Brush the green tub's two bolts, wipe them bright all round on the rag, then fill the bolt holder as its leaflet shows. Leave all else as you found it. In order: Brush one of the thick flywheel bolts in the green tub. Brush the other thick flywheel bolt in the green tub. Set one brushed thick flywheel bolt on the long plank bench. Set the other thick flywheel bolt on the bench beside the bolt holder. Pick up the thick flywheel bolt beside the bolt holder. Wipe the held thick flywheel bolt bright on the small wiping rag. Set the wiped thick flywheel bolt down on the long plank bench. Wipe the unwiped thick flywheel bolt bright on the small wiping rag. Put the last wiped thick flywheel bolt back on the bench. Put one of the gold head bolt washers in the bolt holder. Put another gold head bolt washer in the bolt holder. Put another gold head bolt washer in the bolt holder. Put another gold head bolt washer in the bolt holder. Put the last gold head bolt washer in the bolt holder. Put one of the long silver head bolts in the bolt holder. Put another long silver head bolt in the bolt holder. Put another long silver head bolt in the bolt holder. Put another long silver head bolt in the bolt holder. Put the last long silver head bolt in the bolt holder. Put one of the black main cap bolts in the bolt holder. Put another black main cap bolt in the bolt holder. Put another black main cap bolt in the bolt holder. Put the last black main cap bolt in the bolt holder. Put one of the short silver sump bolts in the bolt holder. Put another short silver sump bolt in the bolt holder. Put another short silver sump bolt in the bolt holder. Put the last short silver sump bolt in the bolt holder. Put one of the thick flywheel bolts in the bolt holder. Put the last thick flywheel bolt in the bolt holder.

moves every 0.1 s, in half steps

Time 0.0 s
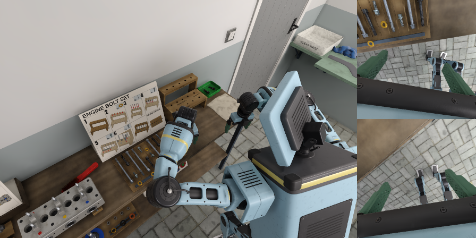C550 R594720418499600500595500531110e669676435 L519711383499600500595501530110e500670310

hold
R500496500 L500496500
R500484500e496508501 L500484500e505476496
R499470498e494506502 L500470500e508454493
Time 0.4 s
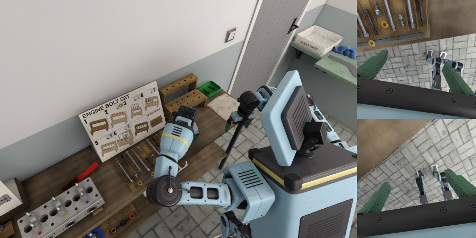C550 R594717418499600500595500531110e668676435 L519709383499600500595501530110e500668310

R500460500e493492498 L502460499e510442492
R500450500502500499500e494484496 L502450499503500501500e512438491
R500448500e493478494 L500446500e512438491
R500454500e495474493 L500452500e509442495
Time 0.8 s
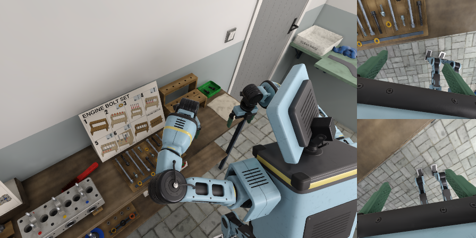C550 R594706418500600501595500531110e667673434 L519697383499600501595501530110e503654308

R500460500e500472494 L500460500e508444497
R500456500501500502500e499468492 L500456500e509442495
R499454498e499468492 L499456498e509442495
R499456498e498466490 L499458498e509442495
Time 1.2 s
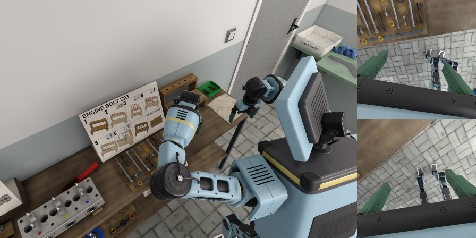C550 R594696418499600501595501531110e667666432 L519688383499600501595501530110e505642307

R500458500e498466488 L500458500e509440497
R502458499502500499500e500466487 L500458500e511440496
R500462500e500468487 L500460500e511442496
R500466500500500500500e499474485 L500466500e509446497
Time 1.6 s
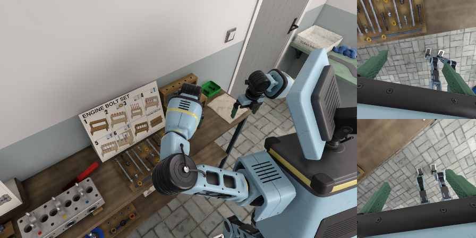C550 R594687418499600502595500531110e666659430 L519679383499600501595501530110e507629306

R500468500e500476483 L501468502e508444499
R500478500497500499500e501478480 L501476502e509442501
R499492503e499496485 L499490503497500499500e508458504
R499504503e495514493 L499502503
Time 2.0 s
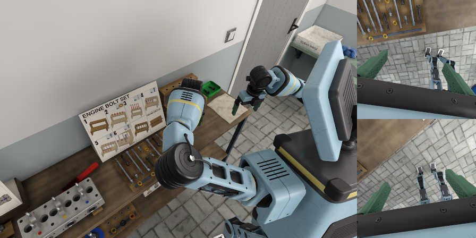C550 R594684418500600501595500531110e666654426 L519675383499600499595501530110e509617307

hold
R500496500500500500500 L500496500
hold
hold
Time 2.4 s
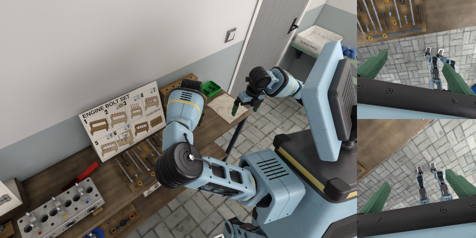C550 R594684418500600500595500531110e666657426 L519675383499600500595501530110e509617307

hold
L497500499500498500500
L492500495500496500500
L487502488502494499500
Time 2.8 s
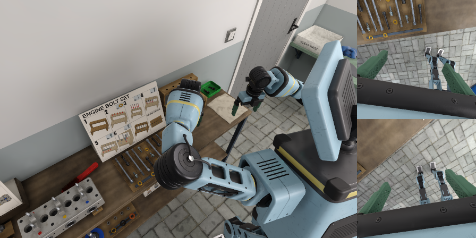C550 R594684418500600500595500531110e666657426 L517676383499600500595501532110e509617307

L481506483501492497500
L478510480501490497500
L475514477501486497500e492524471
L475518473502484495500e492528467
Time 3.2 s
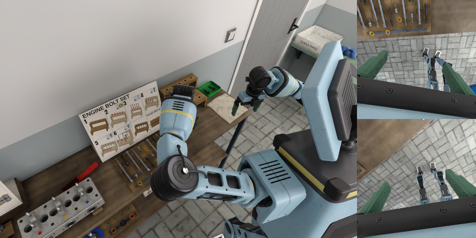C550 R594684418500600500595500531110e666657426 L512679378502600501591498541110e507623301

L477524472502484495500
L477530472502484493500
L480536475499486492500
L488542479499486492500
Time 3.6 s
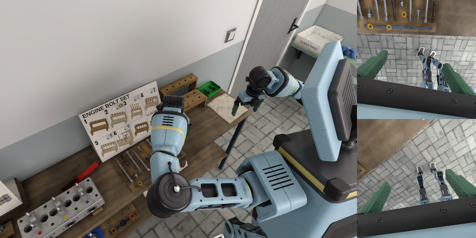C550 R594684418500600500595500531110e666657426 L508686372508600502586492551110e504633294

L496546484501486491500e487564481
L505548490500490489500e485574488
L512552498498492490500e486572503
L520552508498494490500e488570509
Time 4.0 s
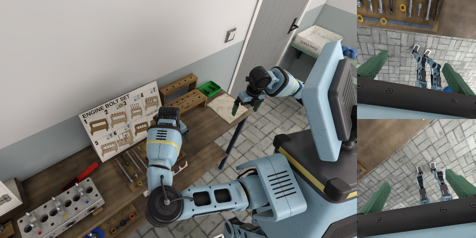C550 R594684418500600500595500531110e666656426 L510697371515599503580486558110e501648292

L529552515498498490500e487574522
L537546525499502492500e490572531
L545544530498506494500e492568543
L552538536499508496500e495558555
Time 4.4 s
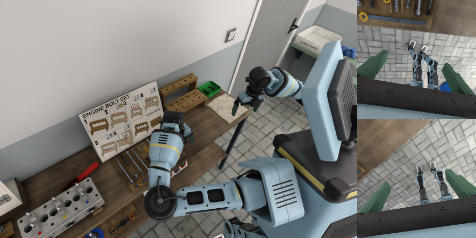C550 R594684418500600500595500531110e666657426 L519707376521598502581482556110e499664298

L554528542499508498500e498550558
L556526543498512501500e499544568
L556518543499514504500e501532568
L556514543500514506500e504524569
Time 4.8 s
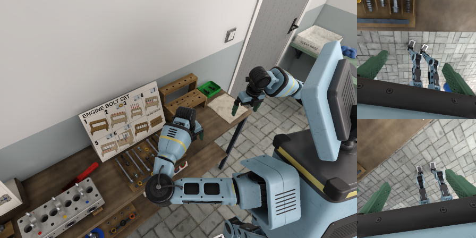C550 R594684418500600500595500531110e666657426 L531713386519598499586484548110e498673313

L553504540501514508500e506514568
L550502537502514510500e508504567
L547500534502512510500e510500562
L541496532502512512500e511496558
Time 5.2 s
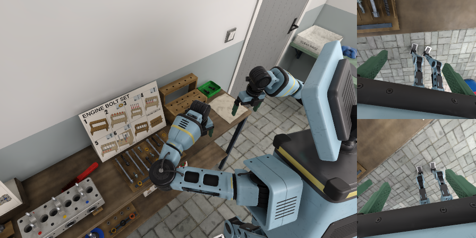C550 R594683418500600500595500531110e666656426 L542713394511599498591490539110e500675327

L536494527502512512500e511492553
L532494522502510512500e510492545
L526494518502508510500e510490539
L520494514501508508500e507490531
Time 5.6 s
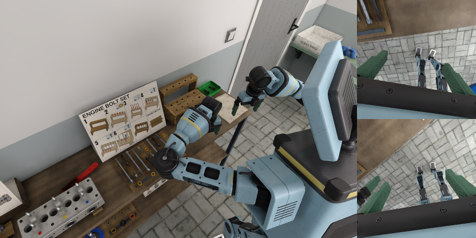C550 R594684418500600500595500531110e666656426 L548711399503600498595498532110e502673338

L512496510503506508500e506492521
L509496507e505494515
L506498504501500502500
hold
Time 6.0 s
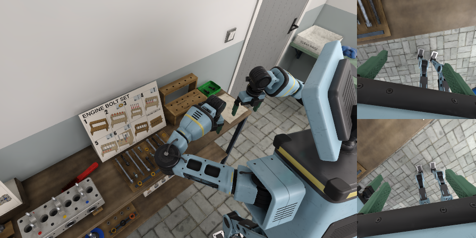C550 R594684418500600500595500531110e666656426 L550711401499600499595501531110e503672342

hold
hold
B503499502
B512497506
L499500503 B523493512
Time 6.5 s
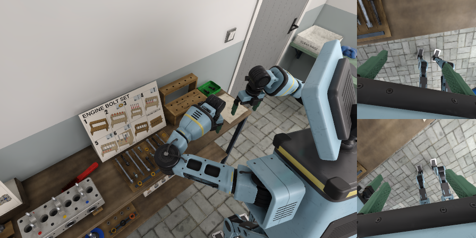C550 R593683420500600501595500532110e665656428 L549711402499600500595501532110e503672343

B533490517
B542488522
B550487526
B556485529
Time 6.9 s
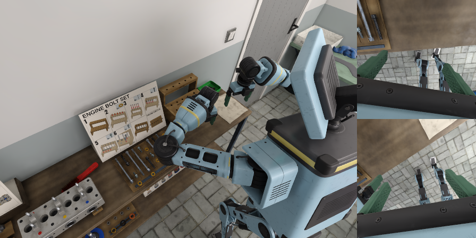C550 R585684437500600500592500538110e657656448 L542711416499600500592501538110e501672352

B560484531
B562483532
B563483533
B562483532
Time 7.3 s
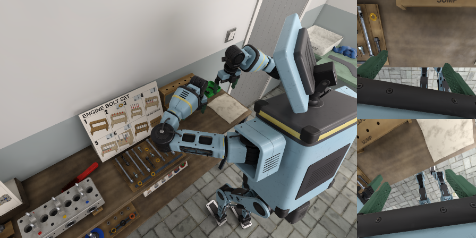C550 R572684459500600500588500547110e643656477 L532711434499600499588501547110e498672366

B558484531
B553486528
B547488525
B539489521
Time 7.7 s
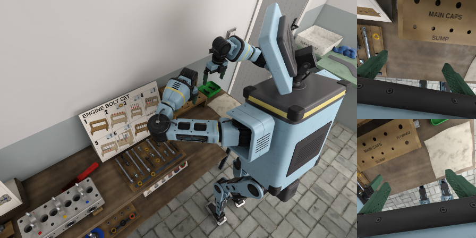C550 R559684477500600500584500555110e628656501 L521711448500600499584501555110e493672378

B530491516
B520494510
B510497505
hold
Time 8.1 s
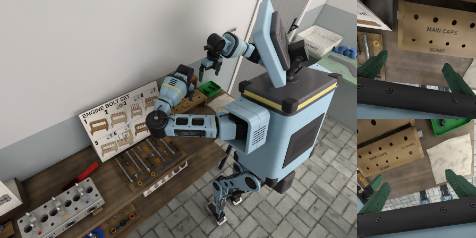C550 R555684482500600500582500557110e622656510 L518711453500600499582501557110e491672383

hold
hold
hold
hold
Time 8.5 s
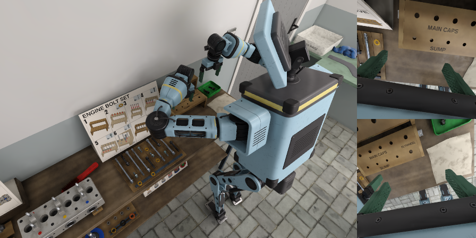C550 R555684482500600500582500557110e622656510 L518711452500600499582501557110e491672382

hold
hold
R505510509500498500460e510494509
R510524522500496500460e524488519
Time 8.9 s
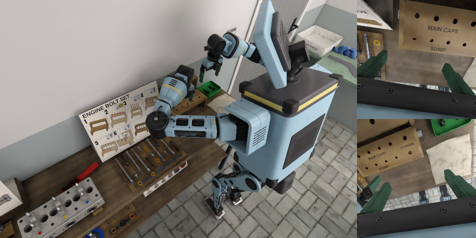C550 R556685483500600500582500558099e623656511 L518711452500600499582501557110e491672382

R517542541500494500460e539486531
R525560557500490500460e552488538
R531574567498490501460e555510540
R532574569498488501465
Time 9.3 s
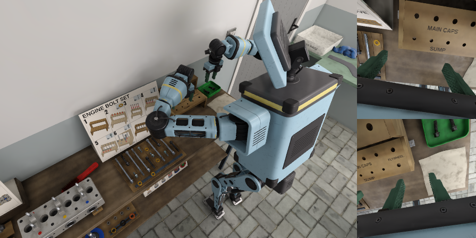C550 R561699496499600500578500563041e633655518 L518711452500600499582501557110e491672382

R532578571500488500500
R532578571500488500500
R532578571500488500500
R532578571500488500500
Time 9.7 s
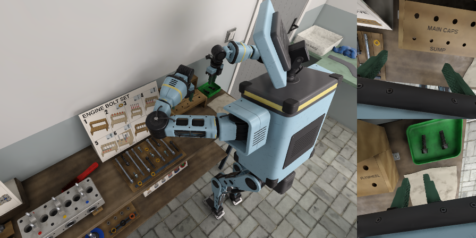C550 R568716512500600500571501570028e644665524 L518711452500600499582501557110e491672382

R532576571500488500500
R532576571500488500500
R529574568502488499500
R526568561502490499500
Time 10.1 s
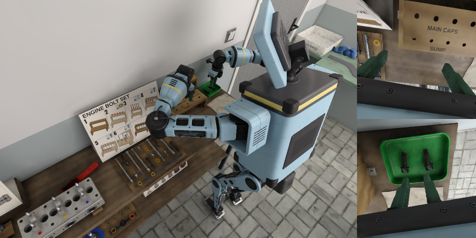C550 R575733527500600500564500577028e652673526 L518711452500600499582501557110e491672382

R521548546500492500500
R515528529
R507514512
hold
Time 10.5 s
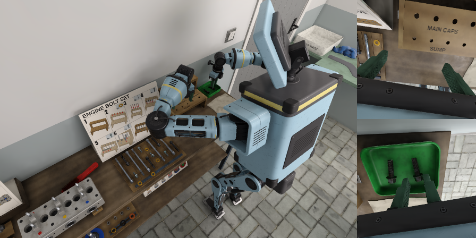C550 R578739532500600500562500578028e655676526 L518711452500600499582501557110e491672382

hold
hold
hold
R494510507500498500500
R488524513500496500500
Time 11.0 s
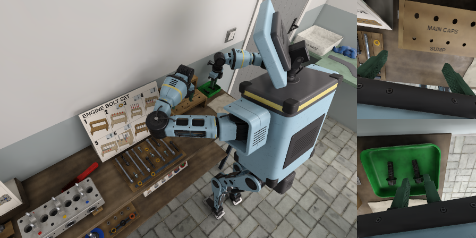C550 R577740533500600500562500579028e654677526 L518711452500600499582501557110e491672382

R490538512
R494544507
R499538503
R500526500
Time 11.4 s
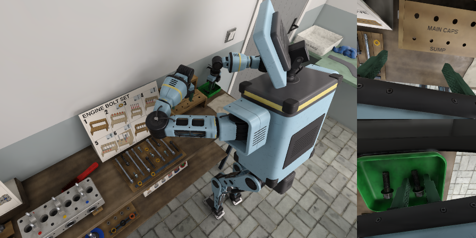C550 R575748535500600500561500579028e651681524 L518711452500600499582501557110e491672382

R502514499
hold
R502508499500498500500
hold
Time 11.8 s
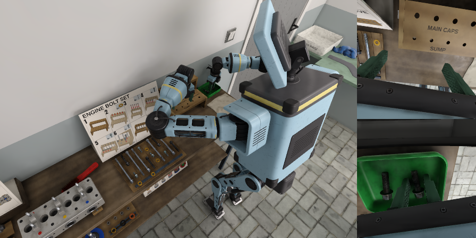C550 R576749535499600500561500580028e652682524 L518711452500600499582501557110e491672382

hold
R502502499
R502498499499500498472
hold
hold
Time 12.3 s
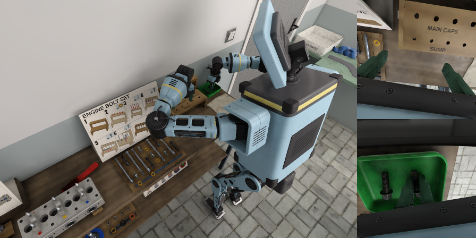C550 R576749535500600500561500579011e652682524 L518711452500600499582501557110e491672382

hold
hold
hold
R498484501 L509498514500500500460
R500466500501500502500 L522494532500500500460
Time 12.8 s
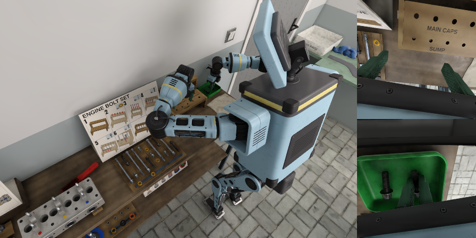C550 R576747535500600500561500580010e652681524 L519711453500600499582501557100e491672384

R509444497 L541488560500498500460e508488574
R522428490e530462517 L558486583500498500460e517478600
R546422479e551458522 L569482596500498500460e526468612
R569428466e571464521 L570480598500498500471e537466612
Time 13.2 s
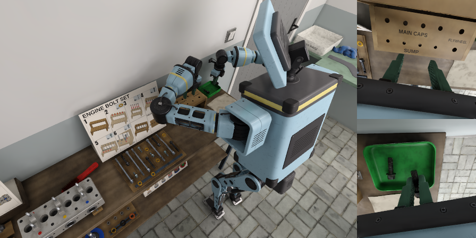C550 R581732532499600501561500580010e659673528 L530707470500600499581501558043e495668404

R581434460 L570482598e546476609
R581430460 L571480600502498499500
R581434460 L569492601
R581434460 L569504601
